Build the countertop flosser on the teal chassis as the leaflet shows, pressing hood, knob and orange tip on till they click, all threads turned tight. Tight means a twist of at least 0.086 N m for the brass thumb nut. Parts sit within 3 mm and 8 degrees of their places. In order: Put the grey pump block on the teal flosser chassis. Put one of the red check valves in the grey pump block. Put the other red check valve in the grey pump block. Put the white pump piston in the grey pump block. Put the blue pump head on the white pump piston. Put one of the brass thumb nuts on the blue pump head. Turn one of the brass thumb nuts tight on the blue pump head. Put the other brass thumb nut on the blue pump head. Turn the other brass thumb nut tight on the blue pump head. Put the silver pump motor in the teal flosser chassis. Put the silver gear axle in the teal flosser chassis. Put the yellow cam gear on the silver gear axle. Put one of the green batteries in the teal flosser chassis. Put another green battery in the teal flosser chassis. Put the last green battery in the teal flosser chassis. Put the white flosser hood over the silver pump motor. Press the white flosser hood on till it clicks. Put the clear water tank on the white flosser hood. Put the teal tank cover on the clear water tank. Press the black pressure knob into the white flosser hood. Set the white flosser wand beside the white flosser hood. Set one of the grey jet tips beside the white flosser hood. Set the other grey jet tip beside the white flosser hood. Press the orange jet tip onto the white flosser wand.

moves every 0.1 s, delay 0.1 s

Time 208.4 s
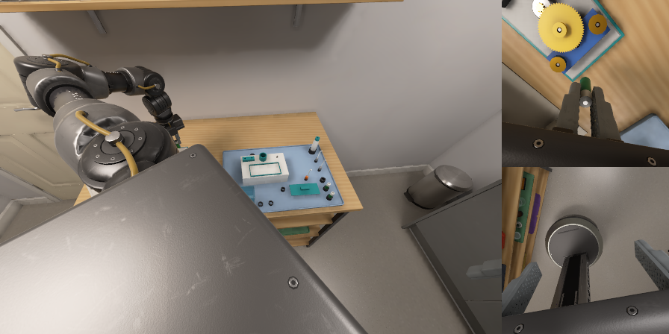C554 R599592250500600500562500421110e623508195 L409657398500600500578500563013e387558350 E552554

L438504511500502500500
L440507511500502500500e506504508
L443511511
L454517510501501501500
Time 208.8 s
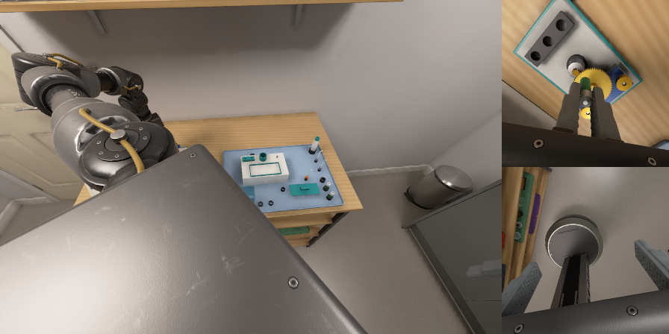C554 R599592250500600500562500421110e623508195 L385659403501600499579500561013e388558350 E552554

L464521508e519506520
L479521505501501501500e517503518
L489518502e517497517
L498512500
